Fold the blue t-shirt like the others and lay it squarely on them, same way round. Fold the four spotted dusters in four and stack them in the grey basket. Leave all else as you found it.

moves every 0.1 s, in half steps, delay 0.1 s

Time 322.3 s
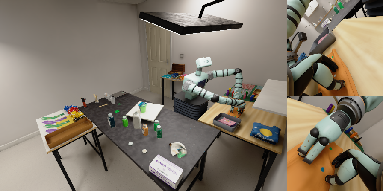C525 R760729564501600501581499558030t512515604i518558606m503558605e672666552 L747729579500600499564501577033t512486604i517440605m504442605e778627636

Rt501505500i500494500m500495500 Lt501500500i500504500m500505500
R498504500t501505500i500494500m500495500 Lm500505500
Rt500505500i500493500m500495500 Li500504500m500505500
Rt500506500i500493500m500495500 Lm500505500
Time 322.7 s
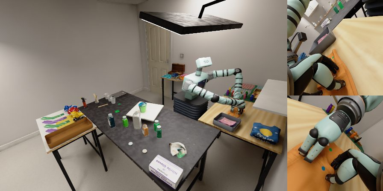C525 R760729564501600501581498558021t513518605i518552606m503552605e672666552 L747729579500600499564501576028t513487604i517445605m504447605e778627636

Rt500506500i500493499m500495500 Lt500499500i501503500m500505500
Rt500506500i500492499m500494500 Li501504500m500505500
Rt500506500i500493499m500494500 Lm500505500
Rt500507500i500494500m500494500 Li500503501m500506500
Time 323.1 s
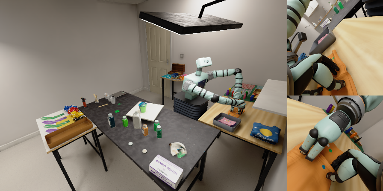C525 R760729564501600501581498558009t513523605i518544606m503545606e672666552 L747729579500600499564501576024t513487604i518449605m503452606e778627637

Rt500507500i500494499m500494500 Li500503500
Rt499502499m501494499 Li500504500m500502499
Rt500511497i499494498m501496498 Li500505500m500500499
Rt501519494i498490496m501495497
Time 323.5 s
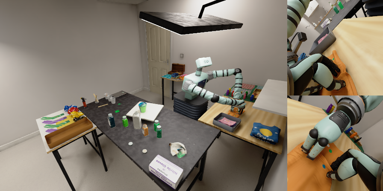C525 R760729564501600501581499558003t513525605i518540605m504540605e672666552 L747729579499600499564501576020t513487604i518454605m503455605e778627637

Rt502525491i498486493m500494496 Li500505500
Li500505499
Li500506498
Lt500493500i500503499
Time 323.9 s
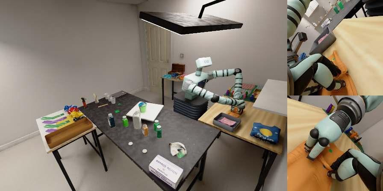C525 R760729564501600501581498558000t513527605i517540605m502539605e672666552 L747729579499600499564501577018t513487604i518459605m503454605e778627637

Lt501485498i499506498m500503499
Lt502477495i498510495m500506497
R498504500 Lt503469490i498518491m501510496
L498500500500500500500t504471488i498519489m501510495
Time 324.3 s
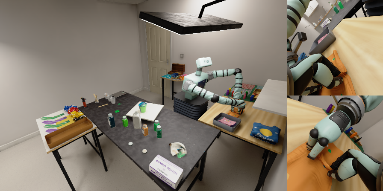C525 R760729564501600501581498558000t513527605i517540605m502539605e672666552 L747729579499600499564501577003t512476603i515462604m504458603e778627637

Lt504472488m501509496
Lt504471488i498520488m500509496
Lt504470487m500510496
Lt504469486m502510496
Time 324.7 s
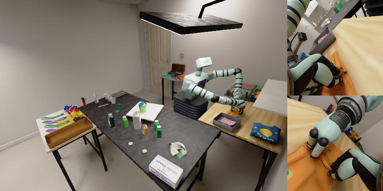C525 R760729564501600501581498558000t513527605i517540605m502539605e672666552 L747729579500600499564501576000t513475603i517463604m503461603e778627636

Lt504469486
Lm501511495
Lt504468485m501511494
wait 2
R498498500 L496498504m501511494
R500490502 L496490504
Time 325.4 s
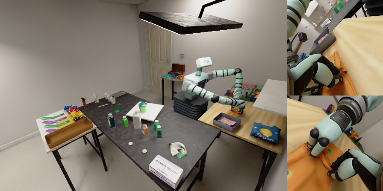C525 R760729564501600501581498558000t513527605i517540605m502539605e672666551 L747729579500600499564501576000t513475604i517462604m504462605e778626637

R500476502498500500500 L496476502502500500500
R500460504e503470492 L494462501t504467485
R498448504 L492450499
R496442504500500502500 L492444497
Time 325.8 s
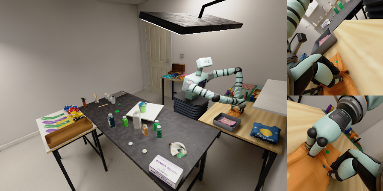C525 R761724564501600500581499558000t513527605i517540605m502540605e672660549 L747723579500600499565501576000t513474604i517462604m504462605e776619637

R496440502 L494444497
R496442500 L496444496
R494444497 L494444497
R489444495 L491444495
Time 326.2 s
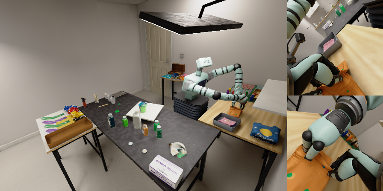C525 R761711564500600500581500558000t513527605i517540605m502540605e671653546 L746711578500600499564501576000t513474604i517462604m504462605e771608638

R481448488 L483450488
R474456480 L474458480
R470470477e478480476 L472470477
R469480475 L472480477
